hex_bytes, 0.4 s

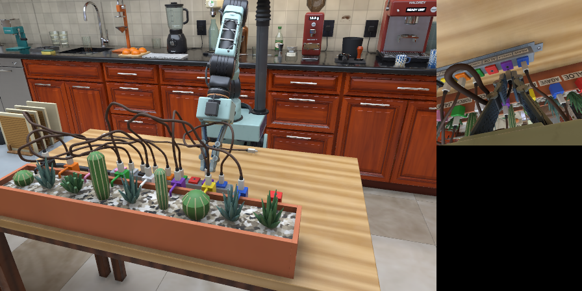R -36 419 782, -16 85 -51, 96 0 -29, 12. Base. Camera 508, -1 42 91, 100 2 0

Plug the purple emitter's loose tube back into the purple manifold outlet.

8387F5859800800800FFF800800800
